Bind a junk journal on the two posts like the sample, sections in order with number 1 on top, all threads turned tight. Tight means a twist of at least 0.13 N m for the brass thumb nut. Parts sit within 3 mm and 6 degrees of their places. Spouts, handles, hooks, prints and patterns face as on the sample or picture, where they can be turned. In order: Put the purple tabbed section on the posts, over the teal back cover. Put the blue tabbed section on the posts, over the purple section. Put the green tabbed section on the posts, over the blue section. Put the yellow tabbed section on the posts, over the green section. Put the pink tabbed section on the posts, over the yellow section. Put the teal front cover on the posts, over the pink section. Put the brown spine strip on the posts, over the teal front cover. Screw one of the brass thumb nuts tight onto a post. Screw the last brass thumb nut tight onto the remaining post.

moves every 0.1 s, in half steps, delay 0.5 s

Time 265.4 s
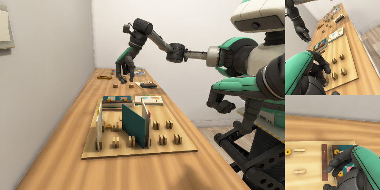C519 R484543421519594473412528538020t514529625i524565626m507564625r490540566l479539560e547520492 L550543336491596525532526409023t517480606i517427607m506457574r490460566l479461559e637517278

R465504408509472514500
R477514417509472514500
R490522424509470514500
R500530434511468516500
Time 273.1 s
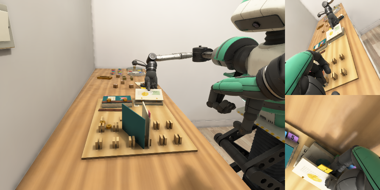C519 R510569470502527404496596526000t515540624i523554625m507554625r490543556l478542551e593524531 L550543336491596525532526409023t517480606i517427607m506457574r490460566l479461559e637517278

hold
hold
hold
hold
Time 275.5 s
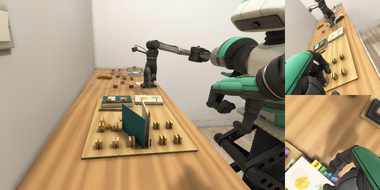C519 R509561479508572431481569570020t515529625i523565626m507564626r490541563l478539559e587524529 L550543336491596525532526409023t517480606i517427607m506457574r490460566l479461559e637517278

R494480422512468514500
R493488404510470513500
R493494394509470514500e436508459
R492496391509470514500e437504454
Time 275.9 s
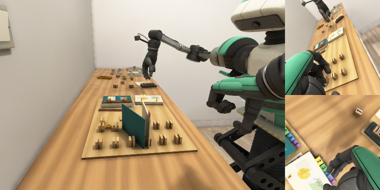C519 R510548477515580442457559569020t515529625i523565626m506564626r490541566l478539560e584523528 L550543336491596525532526409023t517480606i517427607m506457574r490460566l479461559e637517278

R492498391510470513500
R492496391512470514500
R494496392511470516500e443484436
R494496392509470514500e450476437
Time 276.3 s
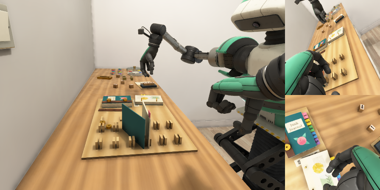C519 R509543461519586453436547561020t515529625i523565626m506564626r490541566l478539560e573525522 L550543336491596525532526409023t517480606i517427607m506457574r490460566l479461559e637517278

R493496394509472514500e452482431
R494498392510472513500e454488422
R492498391510470513500e459488419
R492496391509470514500e465486418
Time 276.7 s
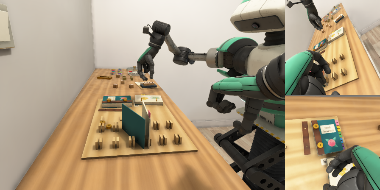C519 R507543438519592466419535548020t515529625i523565626m506564626r490541566l478539560e558526510 L550543336491596525532526409023t517480606i517427607m506457574r490460566l479461559e637517278

R496500396509470514500e472486421
R498504403509470514500
R501512413511470516500
R505522424511468516500
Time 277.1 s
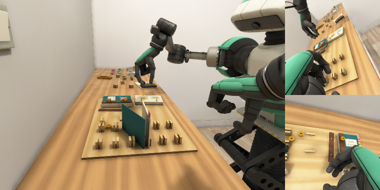C519 R506542415516596478407523530020t515529625i523565626m506564626r490541566l478539560e547521494 L550543336491596525532526409023t517480606i517427607m506457574r490460566l479461559e637517278

R508528433511468516500
R510532444509470514500
R507520468506482509500
R503506490
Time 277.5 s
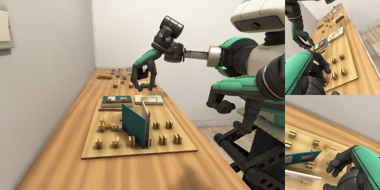C519 R504543392510599489401511510020t515529625i523565626m506564626r490541566l478539560e541518476 L550543336491596525532526409023t517480606i517427607m506457574r490460566l479461559e637517278

hold
R500500503
hold
hold
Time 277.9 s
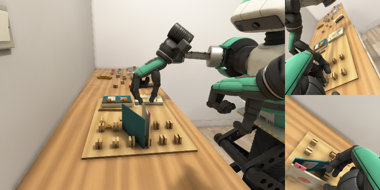C519 R505548377500600499401500486020t515529625i523565626m506564626r490541566l478539560e539519465 L550543336491596525532526409023t517480606i517427607m506457574r490460566l479461559e637517278

hold
R499500502
hold
hold
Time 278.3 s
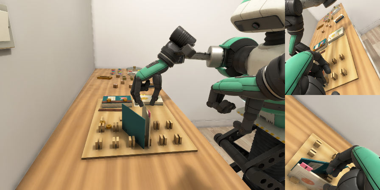C519 R506549376499600500401499484020t515529625i523565626m506564626r490541566l478539560e539519464 L550543336491596525532526409023t517480606i517427607m506457574r490460566l479461559e637517278

hold
R500518503t500506500i501494500m500494500
R500536507e500512513
R500542507t500506500i500494500m500494500e502514511
R499536504t500506500i500494500m500494500e501514508
R502522501t500506500i500494500m500494500
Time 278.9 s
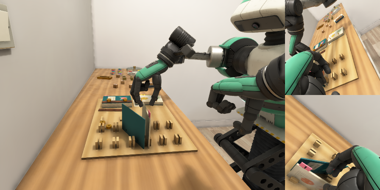C519 R505549376499600500401499484020t515529625i523565626m506564626r490541566l478539560e539519465 L550543336491596525532526409023t517480606i517427607m506457574r490460566l479461559e637517278

Rt500506499i500493499m500494499
Rt500504498i499497498m500498498
Rt501511496i498496498m500496497r500500498l501500498
Rt502518493i498494497m500493496r500500497
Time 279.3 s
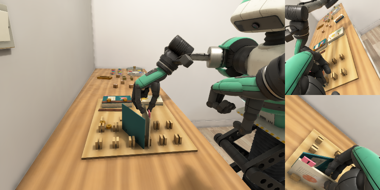C519 R505556377499600500401499484009t515535625i524559626m506558626r490541566l478539560e539522466 L550543336491596525532526409023t517480606i517427607m506457574r490460566l479461559e637517278

Rt502518493i498492497r500500497l501500497
R500496500m499492496r500500497
R502476501r500500497l501500497
R504454505500500497500t502516494r500500497
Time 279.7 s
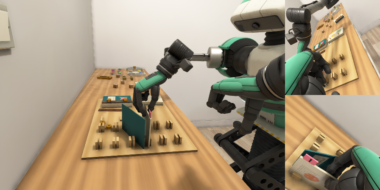C519 R505558377499600500401499484001t515538625i524554625m506554625r490541566l479539560e540523467 L550543336491596525532526409023t517480606i517427607m506457574r490460566l479461559e637517278

R512440514498502496500r500500497l500500498
R518438526495506494500r500501497l500500498
R521438539492510491500
R521444551488514486500r500501498l500501498e507484540
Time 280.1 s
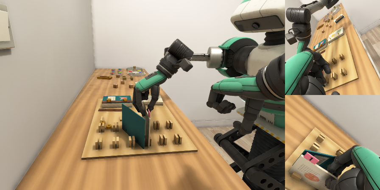C519 R505558377499600500401499484000t515540624i523554625m507554625r490541562l479539557e540523467 L550543336491596525532526409023t517480606i517427607m506457574r490460566l479461559e637517278

R518454559486518482500e510490550
R512464564484522478500
R508474566483524477500r499501499l500501499
R504480568483524477500
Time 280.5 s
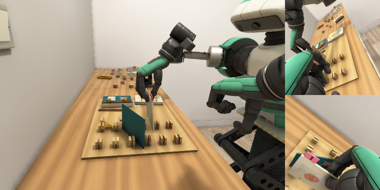C519 R508545381502600497401502487000t515540624i523554625m506554625r490541558l479539553e540519469 L550543336491596525532526409023t517480606i517427607m506457574r490460566l479461559e637517278

R503490572483522477500
R500500576483524477500
R499510577483524477500
R497514580481524475500e541520571
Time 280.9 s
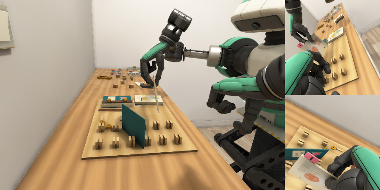C519 R512536394514598484401515501000t515540624i523554625m506554625r490542557l479540552e542517479 L550544336491596525532527409023t517480606i517427607m506457574r490460566l479461559e637517278

R498516582481522475500
R498518582483524477500
R498518582483524477500
R499518580483524477500
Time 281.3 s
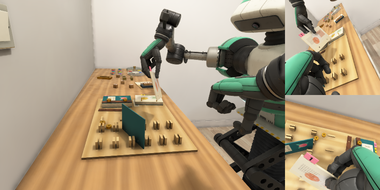C519 R513534409526591467407532515000t515540624i523554625m506554625r490542556l478541551e547521492 L550543336491596525532527409023t517480606i517427607m506457574r490460566l479461559e637517278

R499518580481524478500
R498518582481522478500
R498518582483522477500
R499518580483524477500
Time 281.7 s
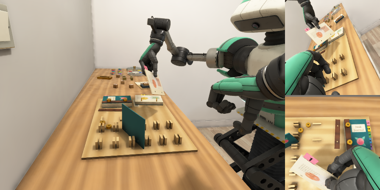C519 R513538426534579449418551525000t515540624i523554625m506554625r490542556l478541551e556526507 L550543336491596525532527409023t517480606i517427607m506457574r490460566l479461559e637517278

R501518578483524477500
R501520574483522477500
R500524563481522478500
R498528552481524478500
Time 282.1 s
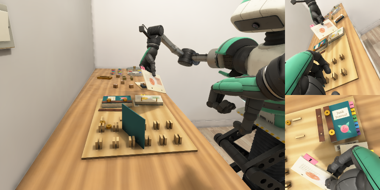C519 R512541443536565433432568529000t515540624i523554625m506554625r490542556l478541551e570528519 L550543336491596525532527409023t517480606i517427607m506457574r490460566l479461559e637517278

R499534537483524477500
R501538526483524477500
R502540517483524477500
R501540516481524478500
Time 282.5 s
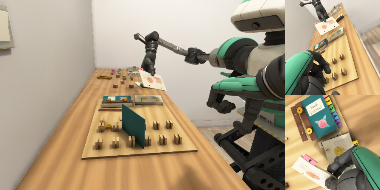C519 R512545459533548419451582529000t515540624i523554625m506554625r490542556l478541551e582527527 L550543336491596525532526409023t517480606i517427607m506457574r490460566l479461559e637517278

R502540514481524478500
R502542514483524477500
R500542513483524477500
R502538511483522479500
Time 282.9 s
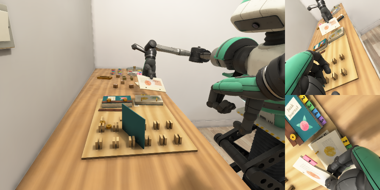C519 R512552466524531408471593524000t515540624i523554625m506554625r490542556l478541551e589525530 L550543336491596525532526409023t517480606i517427607m506457574r490460566l479461559e637517278

R501522508490514487500
hold
hold
hold
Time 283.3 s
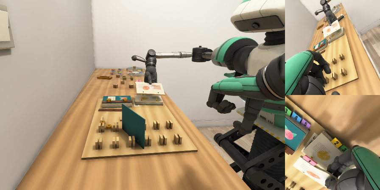C519 R511561469510514402492599513000t515540624i523554625m506554625r490542556l478541551e593524531 L550543336491596525532526409023t517480606i517427607m506457574r490460566l479461559e637517278

hold
hold
R501498498
hold
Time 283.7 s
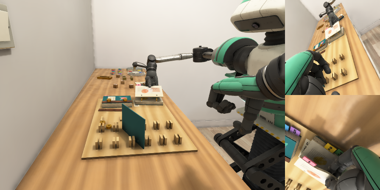C519 R511565470503507400500600507000t515540624i523554625m506554625r490542556l478541551e594524531 L550543336491596525532526409023t517480606i517427607m506457574r490460566l479461559e637517278

hold
R500500500
hold
hold
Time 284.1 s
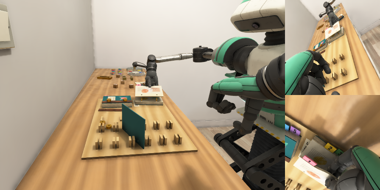C519 R511565470503507400500600507000t515540624i523554625m506554625r490542556l478541551e594524531 L550543336491596525532526409023t517480606i517427607m506457574r490460566l479461559e637517278

R500508497498498503500
R501514496498498506500
R501514496504500505500
R501510498509500502500
R501502498518500499500
R501494498527500501500
R501494498529500502500
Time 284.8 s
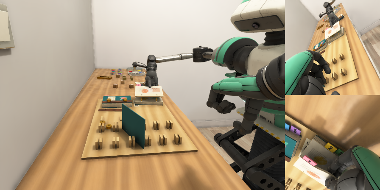C519 R511565470503507400499600507000t515540624i523554625m506554625r490542556l478541551e594524531 L550543336491596525532526409023t517480606i517427607m506457574r490460566l479461559e637517278

R500500500526500502500
R500504500526500502500
R498504499524500501500
R500502497524500501500
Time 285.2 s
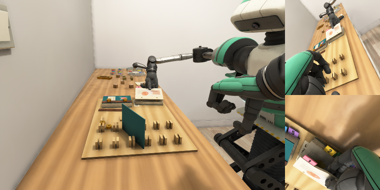C519 R511568469503514401497599514000t515540624i523554625m506554625r490542556l478541551e594524531 L550543336491596525532526409023t517480606i517427607m506457574r490460566l479461559e637517278

R501504498523500500500
R500502500514500501500
Rt501516493r500501500l500501500
hold
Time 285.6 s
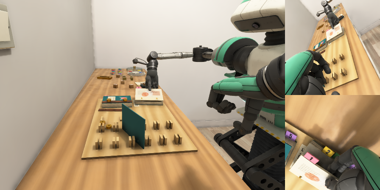C519 R511568469503534406496594534000t515540624i523554625m506554625r490542556l478541551e593524531 L550543336491596525532526409023t517480606i517427607m506457574r490460566l479461559e637517278

hold
hold
hold
R502500501
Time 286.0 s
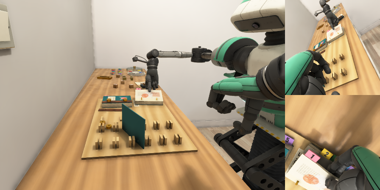C519 R511570469502548412495588548000t515540624i523554625m506554625r490542556l478541551e591525531 L550543336491596525532526409023t517480606i517427607m506457574r490460566l479461559e637517278

hold
hold
hold
R500500500506500499500t501508498i500496499m500496499
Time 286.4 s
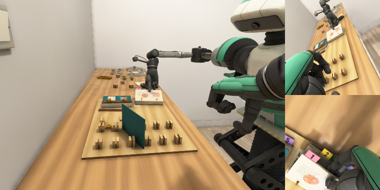C519 R511570469503548412495588548000t515540624i523554625m506554625r490543556l478542551e591525531 L550543336491596525532526409023t517480606i517427607m506457574r490460566l479461559e637517278

R500498500508500499500t499500500i500499500m500499500
R501496498510500500500t500499500i500501500m500501500
R501496498510500500500t500499499i499502499m500502499
R502496501510500500500t500499499i500503499m500503499
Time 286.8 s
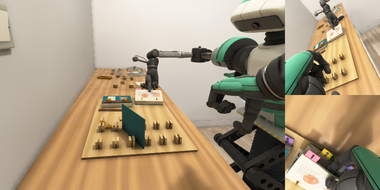C519 R511570469503548412495588548000t515540624i523554625m506554625r490543556l478542551e592525531 L550543336491596525532526409023t517480606i517427607m506457574r490460566l479461559e637517278

R499498504509500502500t500498500i500503500m500503500
R499498512510500500500t500492500i500508500m500508500r500498503l501498502
R499496517511500498500r500497504l500499503
R499494524513500500500t500495500i500505500m500505500r500498506l501498505
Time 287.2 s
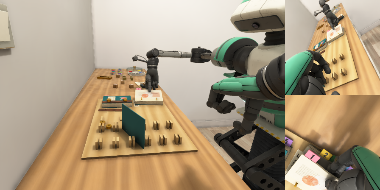C519 R511570469503551414496586551001t514538624i524554626m506554626r490543556l478542551e591525530 L550543336491596525532526409023t517480606i517427607m506457574r490460566l479461559e637517278

R498490529514498501500l500499503
R498480529513492502500
R499472524512486507500r500500502l500500502
R500464513510478510500r500500502
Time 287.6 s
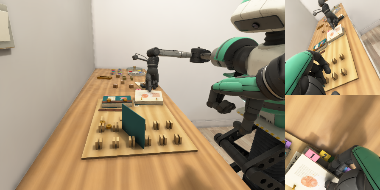C519 R511569471503559419495581558009t514535624i524559625m506559625r490542557l478541552e590526530 L550543336491596525532526409023t517480606i517427607m506457574r490460566l479461559e637517278

R499454502510470513500r500500502e496492499
R499450494509466514500r500500502l501500502e490490497
R500450493508466513500
R499452494506466515500
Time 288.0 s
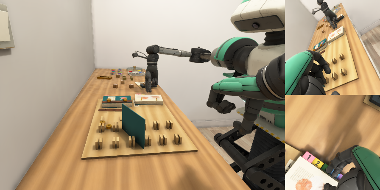C519 R511567477504566425493575566019t515530624i523564625m506564625r490540563l478540556e589525530 L550543336491596525532526409023t517480606i517427607m506457574r490460566l479461559e637517278

R498448493508466516500
R500452487508468516500
R497458478506468515500
R491468458506466515500
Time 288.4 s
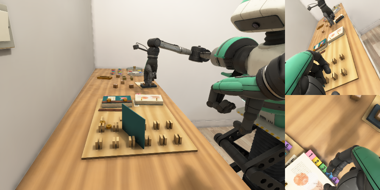C519 R511558478512573432473568568019t515530624i523564625m506564625r490540565l478540558e588523530 L550543336491596525532526409023t517480606i517427607m506457574r490460566l479461559e637517278

R487478438508466513500
R483488417508466516500
R480496404508466516500
R481498400506466515500
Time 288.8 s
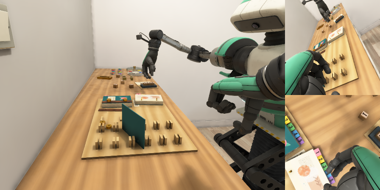C519 R511548477519578441449559562019t515530624i523564625m506564625r490540566l479540559e586523529 L550543336491596525532526409023t517480606i517427607m506457574r490460566l479461559e637517278

R481498400506468515500
R481498400508468516500
R481498400508466516500e442502444
R481496400506466515500e448498440
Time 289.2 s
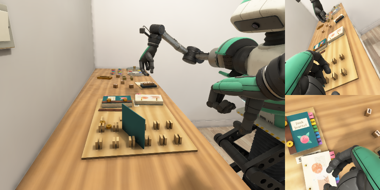C519 R508543464524584451428549549019t515530624i523564625m506564625r490540566l479540559e577526524 L550543336491596525532526409023t517480606i517427607m506457574r490460566l479461559e637517278

R481496400506468515500e450498437
R482498398505468516500e454498435
R481500400505466516500e458496433
R481498400508466516500
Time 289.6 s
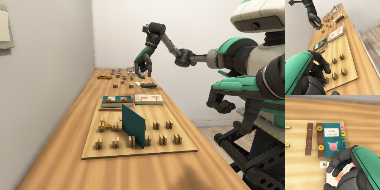C519 R504543443525590463413538532019t515530624i523564625m506564625r490540566l479540559e562529513 L550543336491596525532526409023t517480606i517427607m506457574r490460566l479461559e637517278

R482498401508468516500
R482498401505468516500
R481500403505466516500
R486504409505466516500
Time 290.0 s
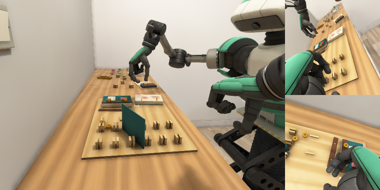C519 R500542421523594475404526510019t515530624i523564625m506564625r490540566l479540559e551528499 L550544336491596525532526409023t517480606i517427607m506457574r490460566l479461559e637517278

R492510418506466515500
R499516432506468515500e493496460
R504522442505468516500e496500472
R506526449505466516500e499506479
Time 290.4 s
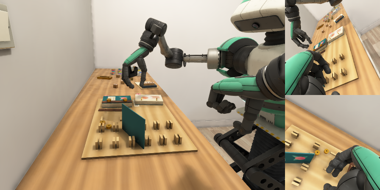C519 R496542400517597486402515486019t515530624i523564625m506564625r490540566l479540559e543527483 L550543336491596525532526409023t517480606i517427607m506457574r490460566l479461559e637517278

R508528456506468515500
R506518472503480510500
hold
R502500501
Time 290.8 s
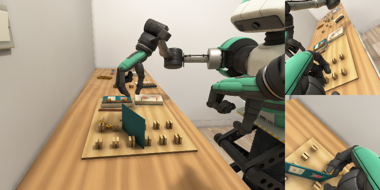C519 R494544382509599495408506462019t515530624i523564625m506564625r490540566l479540559e540525470 L550544336491596525532526409023t517480606i517427607m506457574r490460566l479461559e637517278

hold
hold
hold
R500518500
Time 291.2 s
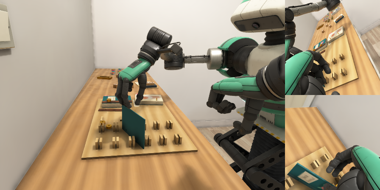C519 R495549373499600500418499443019t515530624i523564625m506564625r490540566l479540559e540527465 L550544336491596525532526409023t517480606i517427607m506457574r490460566l479461559e637517278

R500536500
R500542500
R500536500
R502522501
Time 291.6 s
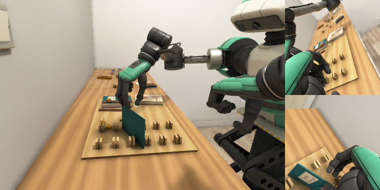C519 R495549373499600499418499443019t515530624i523564625m506564625r490540566l479540559e540527466 L550543336491596525532526409023t517480606i517427607m506457574r490460566l479461559e637517278

hold
hold
hold
Rt500503500i500496500m500496500
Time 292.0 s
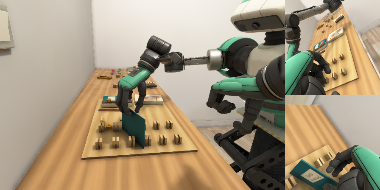C519 R495556373499600499418499443019t515530624i523564625m506564625r490540566l479540559e540530466 L550544336491596525532526409023t517480606i517427607m506457574r490460566l479461559e637517278

hold
Rt500503500i500496500m500496500
Rt500503500i500496500m500496500
Ri500496500m500496500
Rt500503500i500496500m500495500
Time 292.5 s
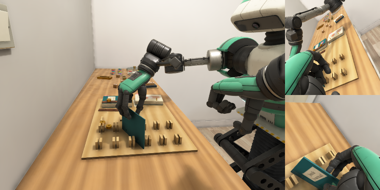C519 R495558373499600499418499443019t515530624i523564625m506564625r490540566l479540559e540531467 L550543336491596525532526409023t517480606i517427607m506457574r490460566l479461559e637517278

Rt500503500i500496500m500495500
Rt500503500i500496500m500495500
Rt500503500i500495500m500496500
Rt500501500m500499500
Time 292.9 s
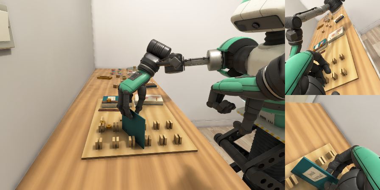C519 R495558373499600499418499443010t515534624i524559625m506559625r490540566l479540559e540531467 L550543336491596525532526409023t517480606i517427607m506457574r490460566l479461559e637517278

Rt501505499i499498499m500498499r500500499
Rt502512496i499496498m500495497r500500497l500500497
Rt502517494i498494497m499493496
Rt502515494r500500497
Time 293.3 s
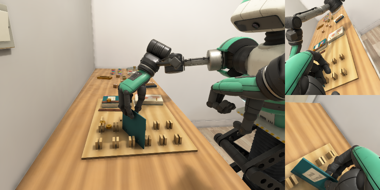C519 R495558373499600499418499443001t515537624i524554625m506553625r490540566l479540559e540531467 L550543336491596525532526409023t517480606i517427607m506457574r490460566l479461559e637517278

Rt501515494i498492497m499492496r500500497l501501498
Rl501501498
Rr500500497l501501498
Rl500500498
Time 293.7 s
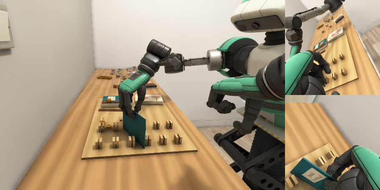C519 R495558373499600499418499443000t515538624i524552625m507552625r490540564l479540558e540531467 L550544336491596525532526409023t517480606i517427607m506457574r490460566l479461559e637517278

Rr500501497l500500498
hold
R500486500r500501498l500501498
R500464500500502500500
